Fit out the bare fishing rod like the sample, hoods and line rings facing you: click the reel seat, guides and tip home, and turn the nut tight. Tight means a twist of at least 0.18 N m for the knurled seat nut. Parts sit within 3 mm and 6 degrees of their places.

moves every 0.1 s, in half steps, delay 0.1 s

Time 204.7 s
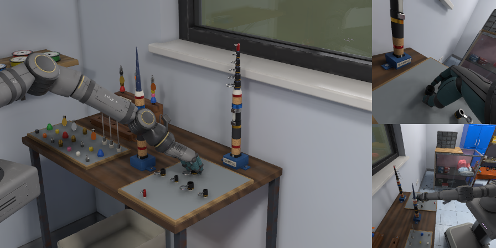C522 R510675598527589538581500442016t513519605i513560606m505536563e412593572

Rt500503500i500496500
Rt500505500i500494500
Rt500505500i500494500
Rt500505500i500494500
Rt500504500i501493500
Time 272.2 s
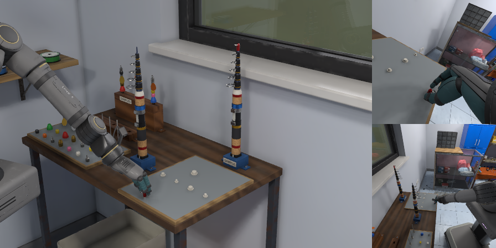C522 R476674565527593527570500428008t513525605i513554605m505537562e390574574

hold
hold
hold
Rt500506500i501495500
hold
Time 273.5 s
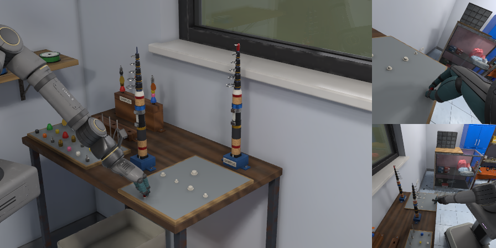C522 R476675565527593527570500428000t513531605i513548605m505537559e390575575

Rt500505499
hold
R503494499t500505498
R502482501
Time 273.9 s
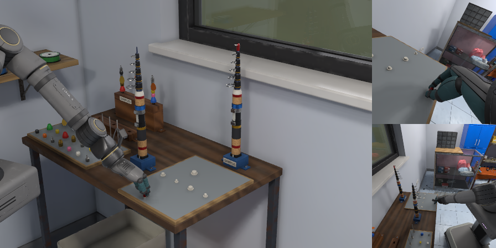C522 R476675565527593527570500428000t513531605i514548606m505537557e390575575

R503460504
R504434506
R508410515
R512392526e498410450
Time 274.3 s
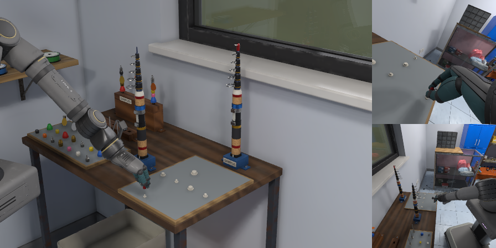C522 R476667566527593527570500428000t512531604i514548606m505537557e389570573

R515380538500502500500e497408441
R514374545e497414437
R513372546498504499500
R510374549
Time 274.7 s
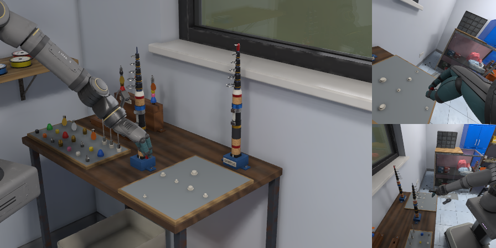C522 R478646572527593526569500428000t512531604i514548606m505537557e388555563

R506376552
R501376554500502500500t501506499
R498376555i501494498
R494378557t502506498m500500499
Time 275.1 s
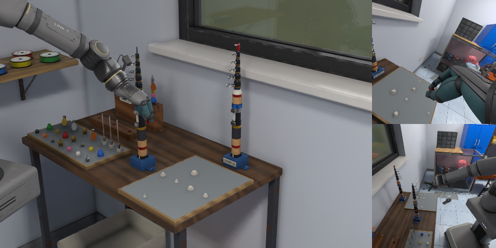C522 R479624581528593525568500427000t512531605i514548606m505537557e387545554

R493382561500502500500
R488384565i500494498
R484386570500500500500
R479390572
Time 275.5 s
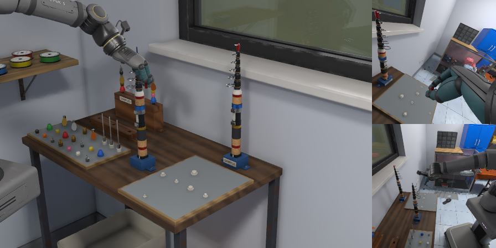C522 R478603592528593525567500426000t513532604i514548606m505537556e386542550

R474396576500496500500
R469402583
R464418585500494500500
R464442578500494500500
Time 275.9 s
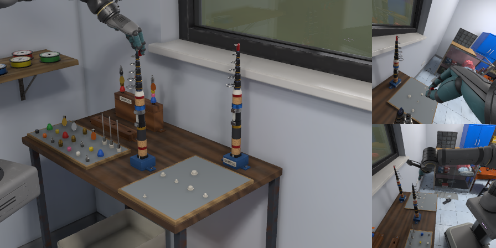C522 R473585606528593525568500427000t513531604i513548605m505537556e387544552

R470472563500494500500
R479500543502494501500t500505499
R489512523i501495499
Rm500500501
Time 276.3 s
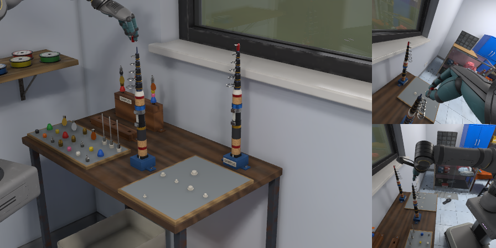C522 R468580616527593526571500430000t513531605i513548605m505537556e389549558

R499506502
R500502500
hold
hold
R506500505
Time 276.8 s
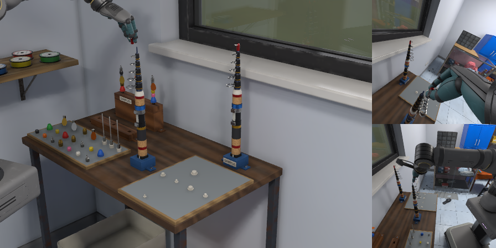C522 R467582617526593527571500430000t513531605i514548606m505537557e389549558

R512500508
R514502511
R514504511
R511510510
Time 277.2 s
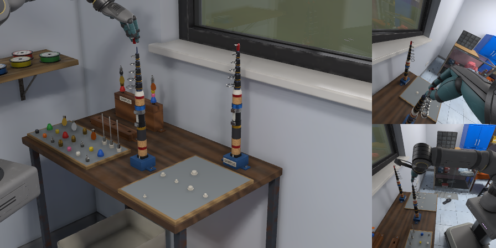C522 R469582618526593527571500430000t513531605i514548606m505537557e390550559

R507514503
R504518502
R501520498
R501522498
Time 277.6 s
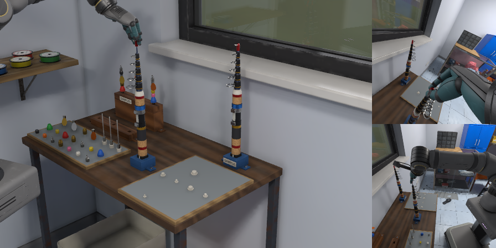C522 R470584619526593527571500430000t513531605i514548606m505537557e391552560

R501524498t500504499i500496498
Rt500499500i500501500m500500502
Rt499495501i499505501m500499503
Rt500490501i499509501m500500504
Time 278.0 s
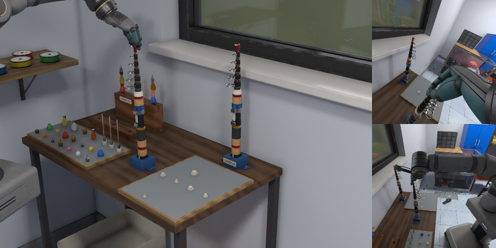C522 R470588619526593527571500430000t513534604i514545605m505537558e390552560

Rt500492500i499508500m500500503
R502500501
Rm500500501
Rm500500501
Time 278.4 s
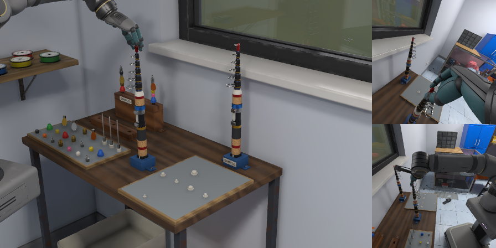C522 R470588619526593527571500430007t513525604i513553605m505536561e390552560

R501500498
R496496494
R494490490
R491486487
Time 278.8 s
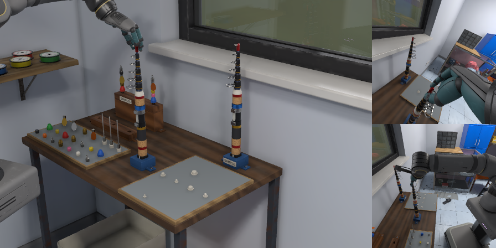C522 R470588619526593527571500430007t513525604i513554605m506536562e390551560

R491486487
hold
hold
hold
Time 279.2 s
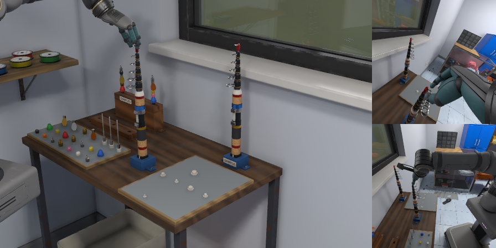C522 R468586617526593527571500430007t513525604i513554605m506536562e388549558

hold
R504500497
R504500495
hold
hold
